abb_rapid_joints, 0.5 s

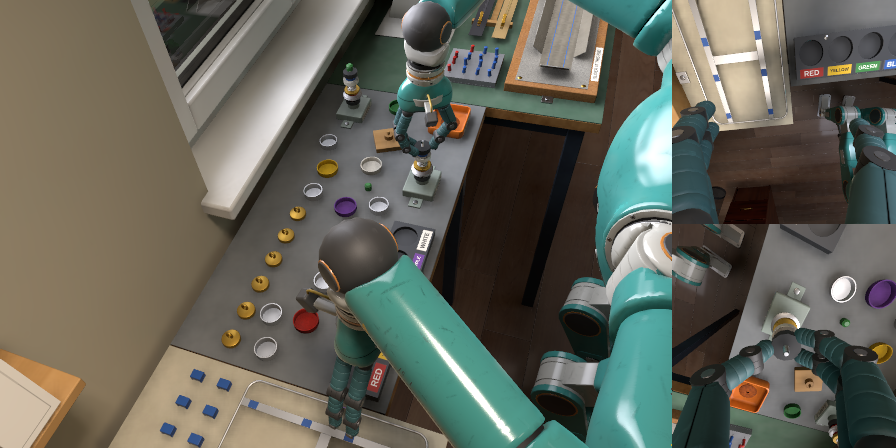R joints 135 45 -80 99 106 -89 48, 471 7 112, 1 0 -100, 81 58 1, 18, tips 0 -18 145, 12 18 146, -12 17 147. L joints -51 93 103 115 111 -104 115, 331 460 175, 0 0 -100, 0 -100 0, 126, tips 0 75 145, 12 -74 147, -12 -74 147. Torso joints 306. Base. Camera 154 717 834, 39 -51 -77, -86 -50 -11
T_ROB_R: MoveAbsJ [134.9,44.6,-80.4,99.0,106.1,-88.8,48.0], vmax, fine, tool0;
T_ROB_R: g_MoveTo 17.9;
T_ROB_R: Set_thumb [0.0,-17.6,145.2];
T_ROB_R: Set_index [11.5,17.9,146.5];
T_ROB_R: Set_middle [-11.5,16.9,146.6];
T_ROB_L: MoveAbsJ [-50.9,92.5,103.1,115.2,111.3,-103.9,114.7], vmax, fine, tool0;
T_ROB_L: g_MoveTo 126.1;
T_ROB_L: Set_thumb [0.0,75.1,145.4];
T_ROB_L: Set_index [11.5,-74.1,146.5];
T_ROB_L: Set_middle [-11.5,-74.1,146.5];
Set_torso [305.8];
Set_base [0.0,0.0,0.0];

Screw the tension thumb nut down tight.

T_ROB_R: MoveAbsJ [139.2,44.9,-86.0,98.7,109.5,-84.9,109.7], vmax, fine, tool0;
T_ROB_R: g_MoveTo 3.2;
T_ROB_R: Set_thumb [0.0,-3.7,139.4];
T_ROB_R: Set_index [11.5,8.4,143.1];
T_ROB_R: Set_middle [-11.5,6.5,142.5];
T_ROB_L: MoveAbsJ [-50.8,92.5,103.4,115.1,111.4,-104.1,114.7], vmax, fine, tool0;
Set_torso [304.7];
Set_base [0.0,-0.1,0.0];
